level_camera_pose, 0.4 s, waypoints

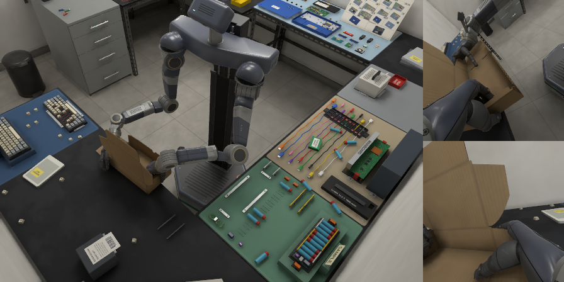R -421 1270 965, 47 53 -70, -65 -32 -69, 95, tips 25 -4 125, 21 106 124, 4 105 125, -12 106 122, -28 104 102. L -206 1268 877, 7 99 -14, 77 -14 -62, 12, tips 15 -31 124, 19 -59 125, 5 -57 122, -12 -61 120, -27 -64 109. Base. Camera 2075, 2 75 66, 100 -3 0
R395818491547553430435468431095t500500500i500500500m500500500r500500500l500500500 L448817469507599486577486438012t500500500i500500500m500500500r500500500l500500500 B500500500

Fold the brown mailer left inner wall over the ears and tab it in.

R397821491549553430435468431096t487487495i499503498 L448806468501600493578495437010t500497499i500498500m500499500r500498500l500498500
